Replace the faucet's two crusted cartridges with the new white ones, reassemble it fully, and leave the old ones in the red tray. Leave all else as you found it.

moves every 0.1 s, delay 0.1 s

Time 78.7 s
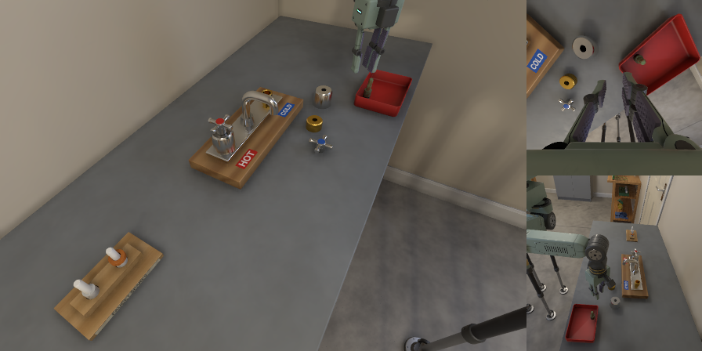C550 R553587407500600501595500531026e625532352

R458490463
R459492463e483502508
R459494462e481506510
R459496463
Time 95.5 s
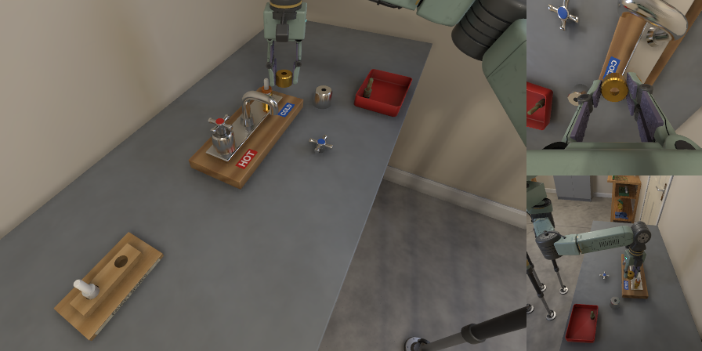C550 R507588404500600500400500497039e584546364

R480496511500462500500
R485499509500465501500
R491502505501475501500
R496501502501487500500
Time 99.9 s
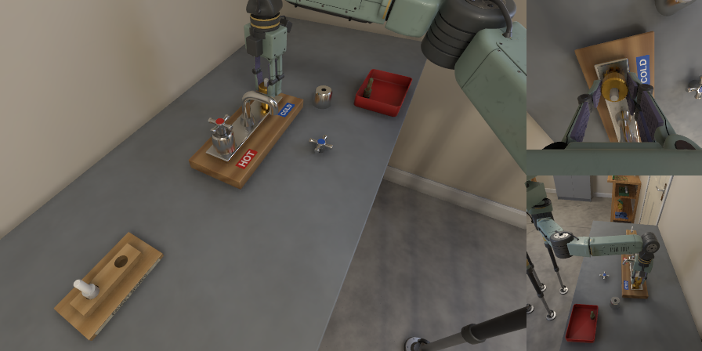C550 R499601408500600500559500419039e577549364

R501501501500537500500
hold
hold
hold
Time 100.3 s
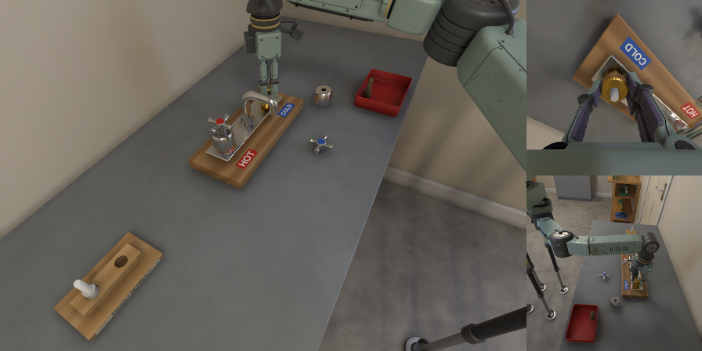C550 R499601408500600500520500402039e578549364

R500502501500500500510
R499502501500495500507
R499501501500475500500
R499499500500454500500
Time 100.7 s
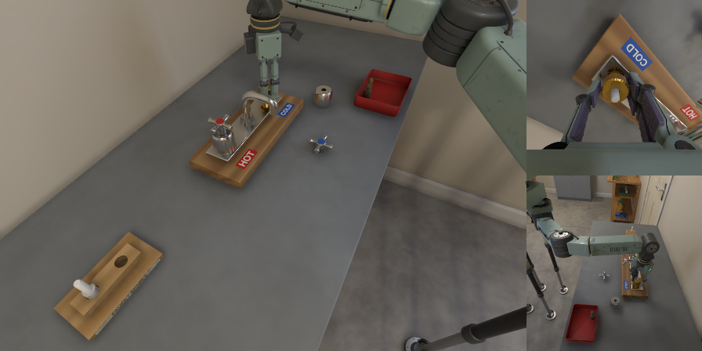C550 R499601408500600500534500406046e577549364

R500499499500444500500
R500500499500442500500
R500500500500441500500
R499499500500441500500
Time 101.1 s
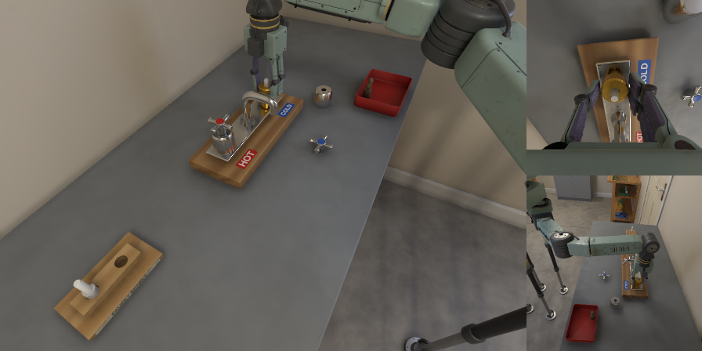C550 R499601408500600500593500462046e577550364

R499499499500441500500
R500500499500441500500
R500500500500440500500
R500500500500442500500
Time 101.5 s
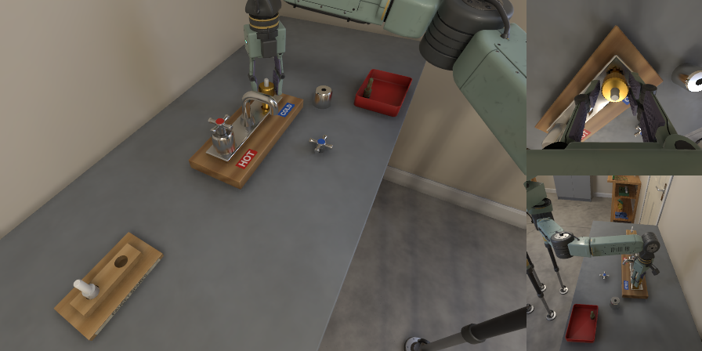C550 R499601408500600500589500546046e577550364

R500500500500442500500
R501500500500440500500
R501500500500441501500
R500500500500441501500
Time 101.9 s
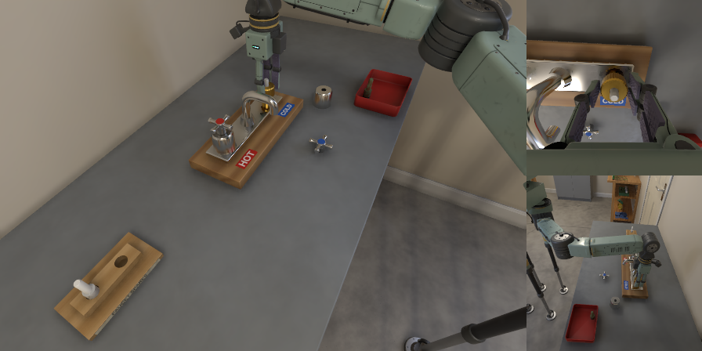C550 R499601408500600500526500597046e577551365

R500500500500441500500
R500500500500441500500
R500500500500441500500
R500500500500440500500
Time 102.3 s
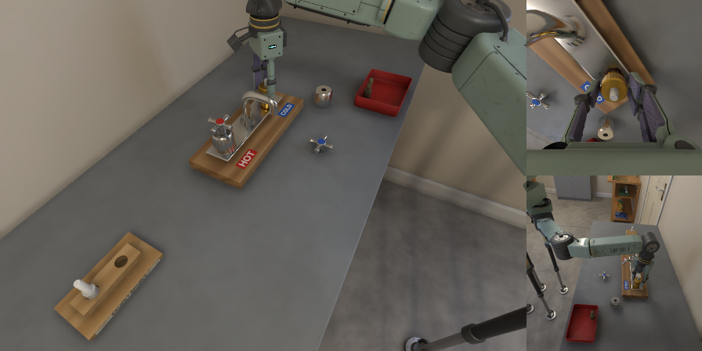C550 R499601408500600500444500583046e577552365

R500500500500440500500
R500500500500441500500
R500500500500441500500
R500500500500441500500
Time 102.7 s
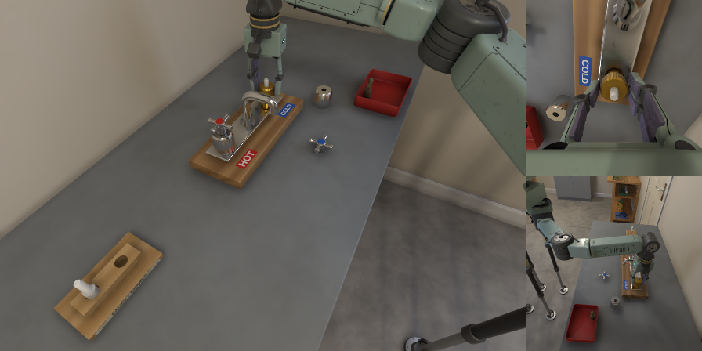C550 R499601408500600500401500512046e577552365

R500501501500441500500
R500500501500446500500
R500500500500465500500
R500500500500486500500
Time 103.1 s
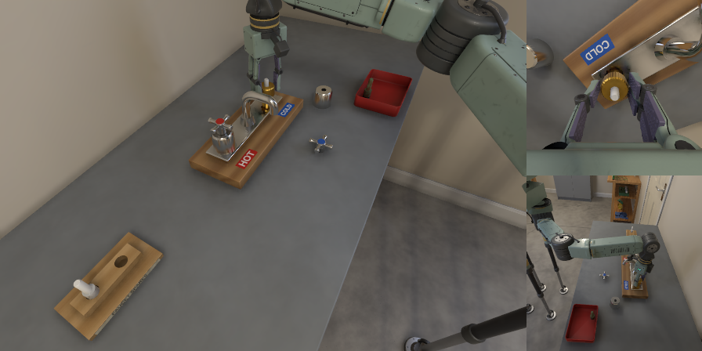C550 R499601408500600500418500443046e577553365

R500500500
hold
R500500500500500500484
hold
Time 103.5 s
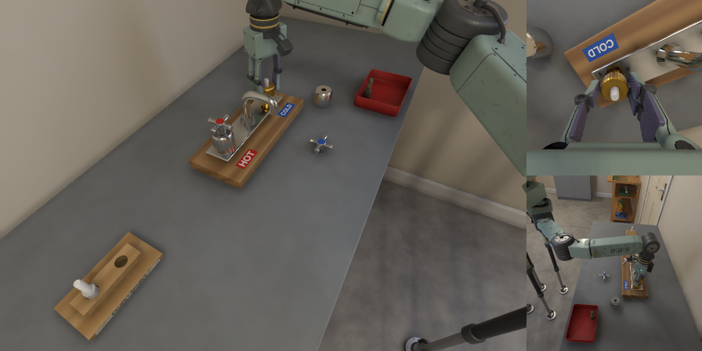C550 R499601408500600500419500442045e577553365

R500500500500502500500
R500500500500505500500
R500500500500510500500
R500500500500528500500e501503500
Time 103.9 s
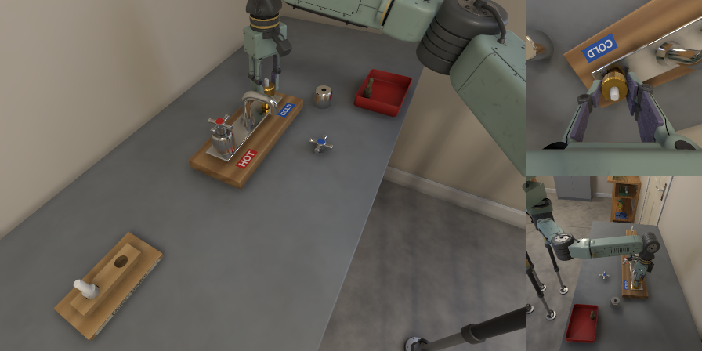C550 R499601408500600500415500448039e577553365

R500500499500547500500
R500500499500556500500
R500500499500558500500
R500500499500557500500
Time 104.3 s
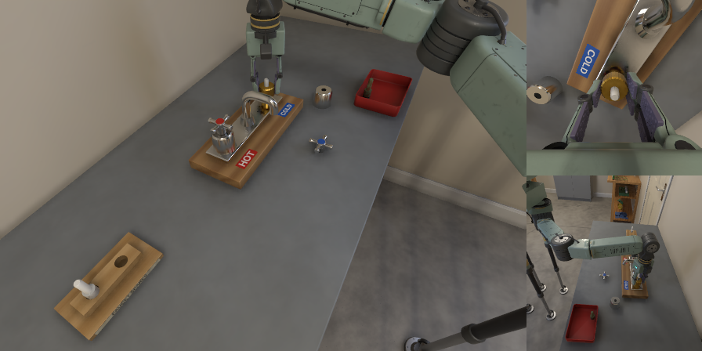C550 R499601408500600500402500520039e577553365

R499500499500557500500
R499500499500558500500
R499500499500558500500
R499500500500559500500
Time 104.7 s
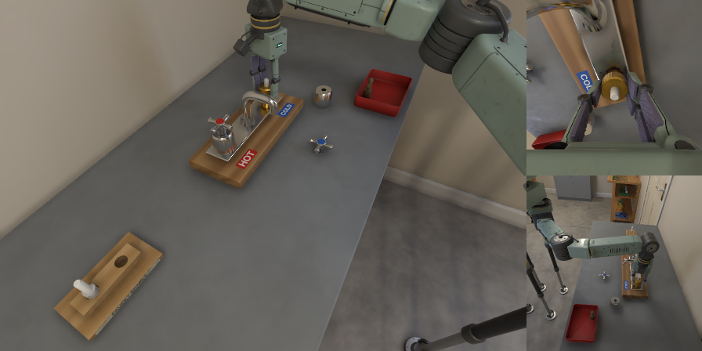C550 R499601408500600500449500586039e578552365

R499500500500558500500e499502500
R498500500500558500500
R498500500500558500500
R498500500500559500500
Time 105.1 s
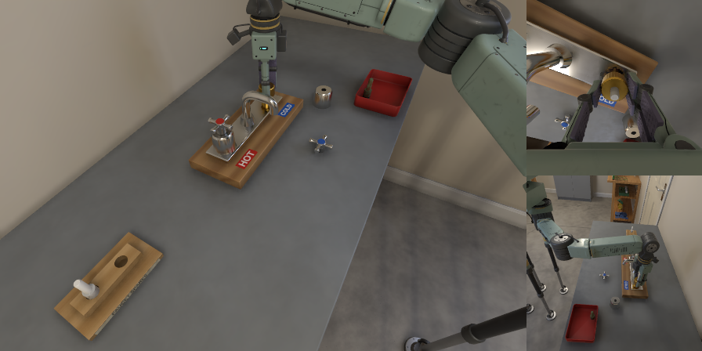C550 R499601408500600500530500595039e577552365

R498500501500559501500
R498500501500559501500
R499500501500557500500
R499500501500558500500
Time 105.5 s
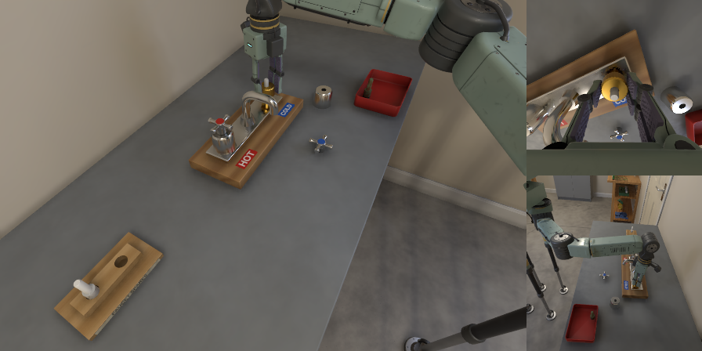C550 R499601408500600500591500541039e577551364

R499500501500559500500
R499500501501559500500
R499500501501559500500
R499500501500558500500
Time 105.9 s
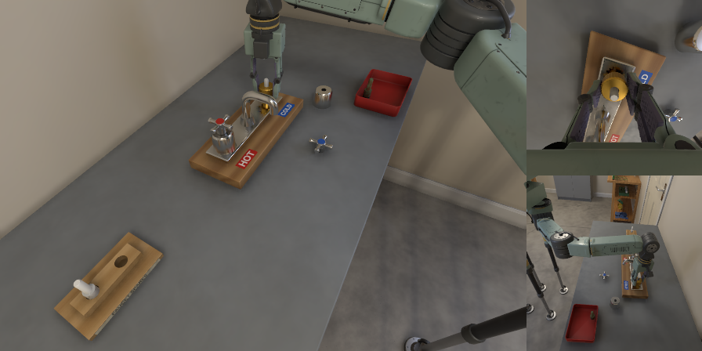C550 R499601408500600500592500460039e577550364

R500500501500560500500e500499500
R500500501500558500500
R500500501500554500500
R500500501500535499500
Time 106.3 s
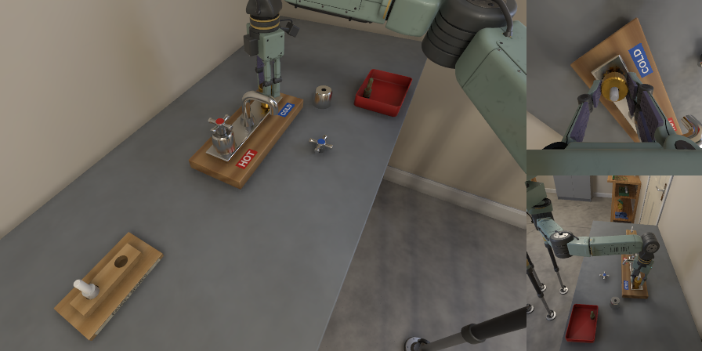C550 R499601408500600500532500405039e577549364

R500500501500514500500
hold
hold
R500500501500499500510
R500500500500494500507
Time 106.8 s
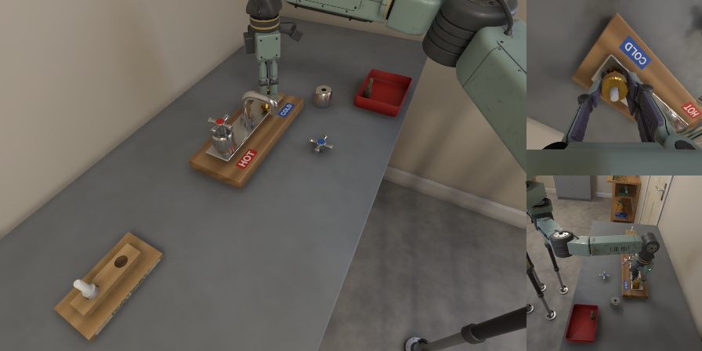C550 R499601408500600500520500402039e577549364

R500500500500475500500
R500500500500454500500
R500500500500443500500
R500500500500442500500
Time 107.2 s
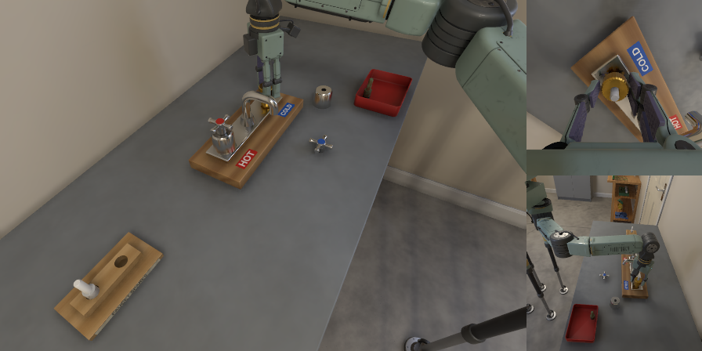C550 R499601408500600500560500420046e577549364

R500500500500441500500
R500500500500440500500
R499500499500441500500
R499500499500441500500
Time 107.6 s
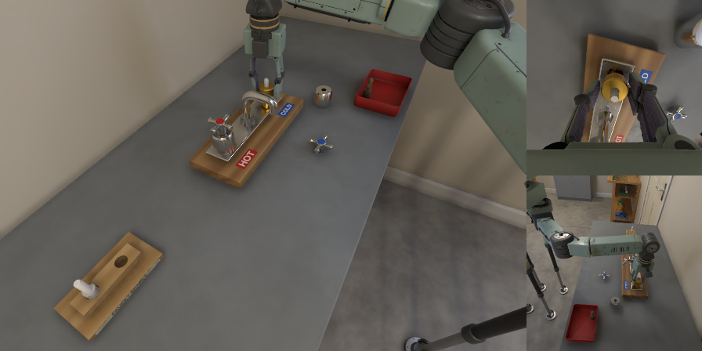C550 R499601408500600500600500493046e577550364

R500500500500441500500
R501500500500442500500
R501500500500442500500
R500500500500441500500
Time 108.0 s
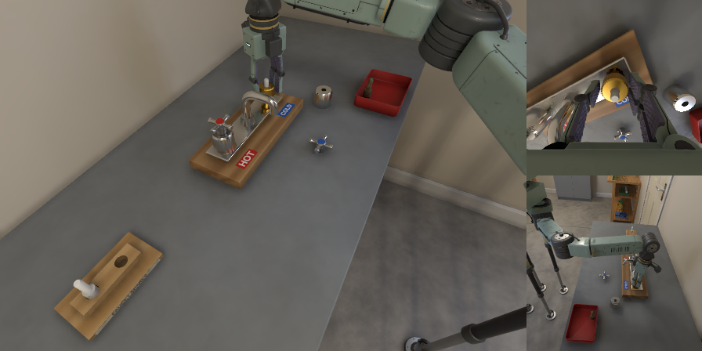C550 R499601408500600500571500571046e577551364

R500500500500441500500
R500500500500441500500
R500500500500442500500
R500500500500442500500
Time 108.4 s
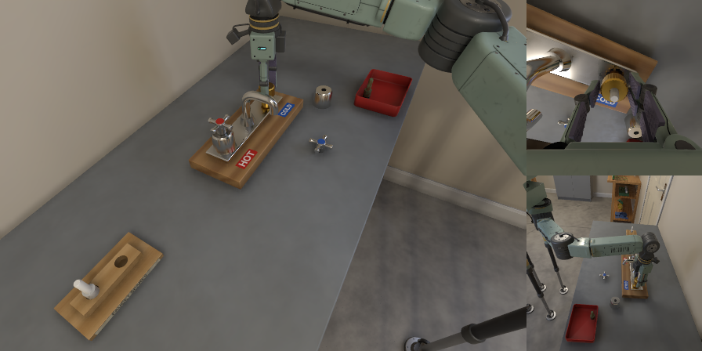C550 R499601408500600500493500600046e577552365

R500500500500441500500
R501500500500440500500
R501500500499441500500
R500500500499442500500
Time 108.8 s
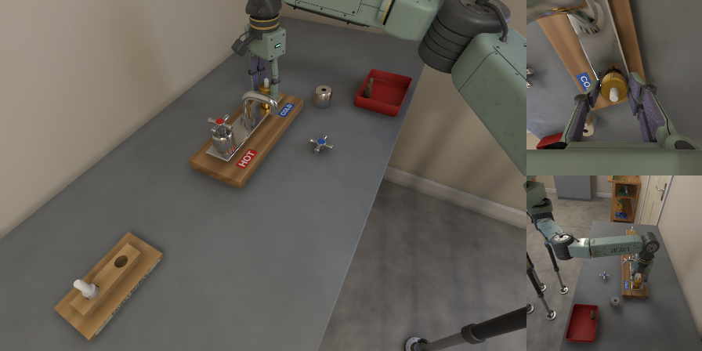C550 R499601408500600500420500560046e577552365

R500500500500442500500
R500500500500442500500
R500500501500441500500
R499500501500445500500
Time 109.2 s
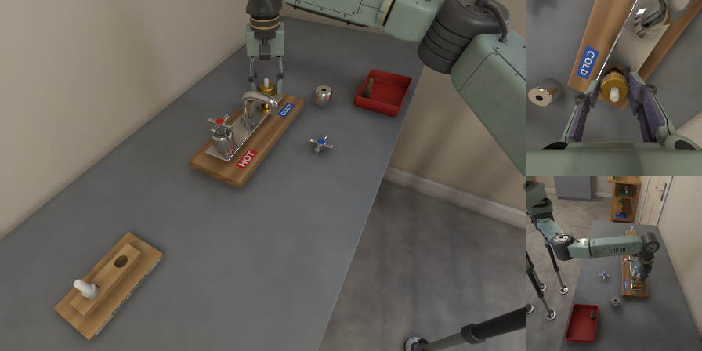C550 R499601408500600500402500480046e577553365

R500500500500465500500
hold
R500500500
hold
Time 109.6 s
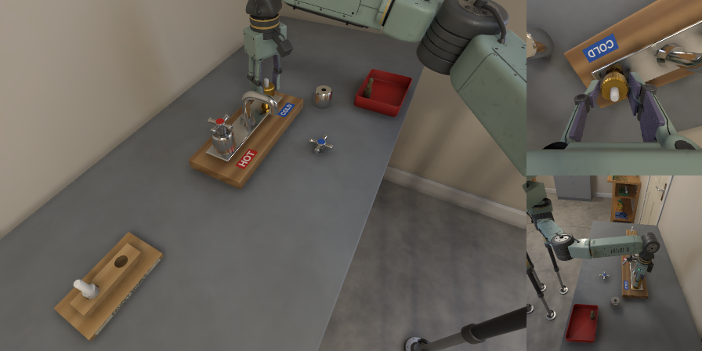C550 R499601408500600500419500442046e577553365

R500500500500500500484
R500500500
R500500500500501501500
R499500500500505501500e500505501
R500500500500511500500
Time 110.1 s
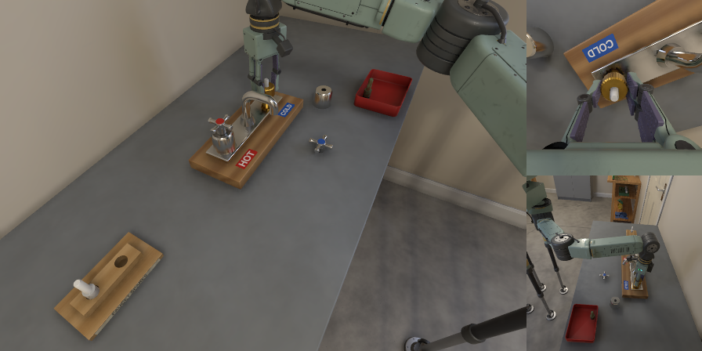C550 R499601408500600500418500443039e577553365

R500500500500528500500
R500500500500546500500
R500500500500557500500
R500500500500558500500
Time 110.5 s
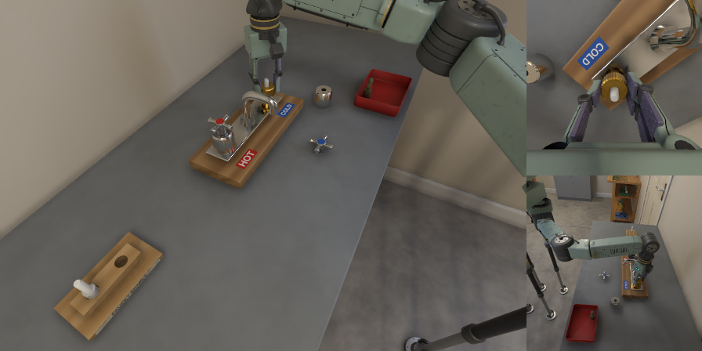C550 R499601408500600500401500488039e577553365

R500500500500558500500
R499500500500557500500
R499500500500559500500
R499500500500558500500
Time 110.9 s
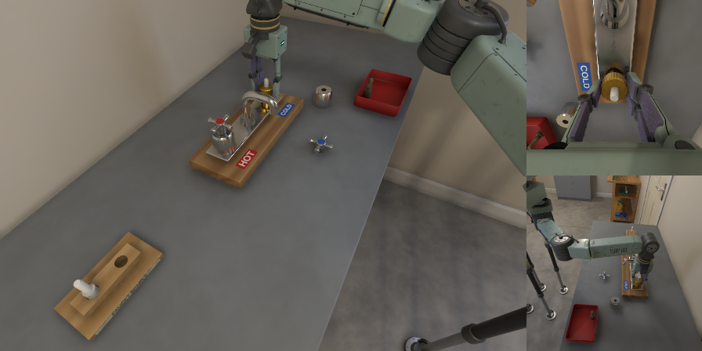C550 R499601408500600500424500565039e577553365

R499500500500559500500
R499500500500558500500
R499500500500559500500
R499500500500558500500
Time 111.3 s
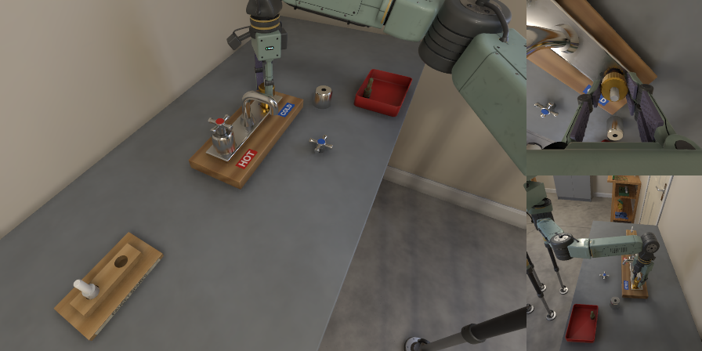C550 R499601408500600500499500600039e577552365

R499500500500558500500
R499500500500558500500e499502500
R499500500500559500500
R499500500500559500500
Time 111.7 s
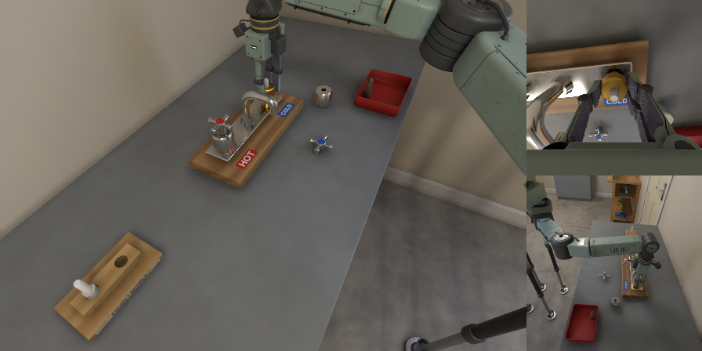C550 R499601408500600500574500568039e577552365

R499500500500559500500
R499500500500559500500
R499500500500559500500
R499500501500559500500
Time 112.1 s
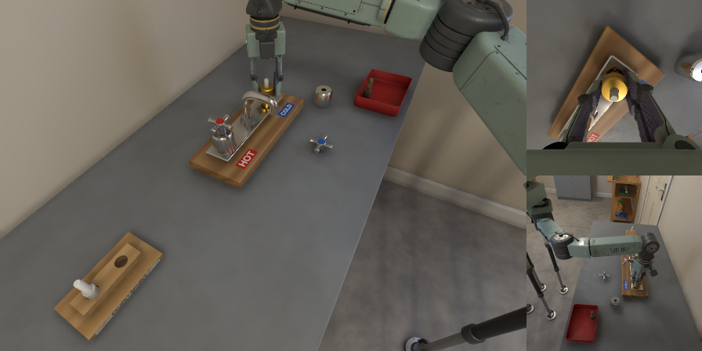C550 R499601408500600500599500489039e577551364

R499500501500558500500
R499500501500557500500
R499500501500559500500
R499500501500555500500
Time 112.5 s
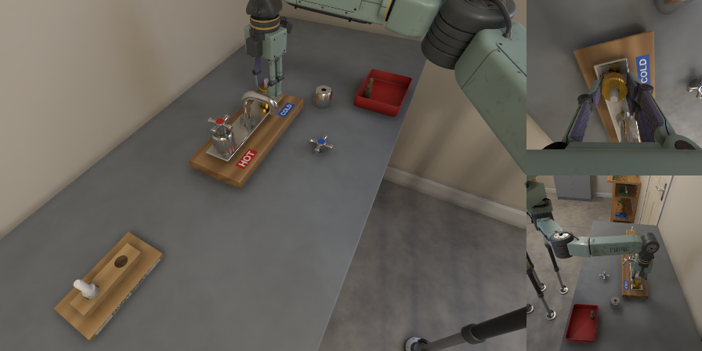C550 R499601408500600500558500419039e577549364

R499500501500535500500
R499500501500514500500
hold
hold
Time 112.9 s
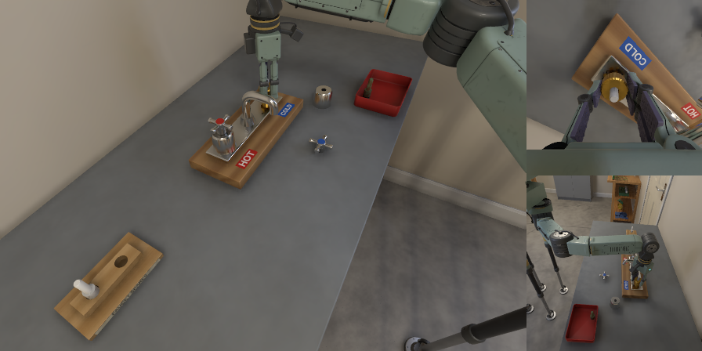C550 R499601408500600500520500402039e577549364

R499500501500499500510
R499500501500494500507
R499500500500474500500
R500500499500454500500
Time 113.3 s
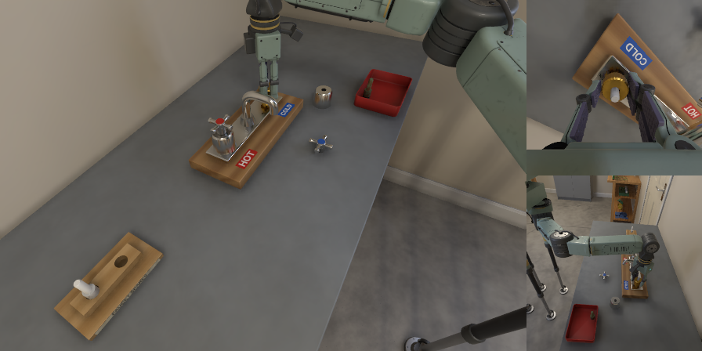C550 R498602408500600500526500404046e577549364

R500500500500443500500
R500500500500441500500e500507501
R500501500500441500500
R500501499500440500500
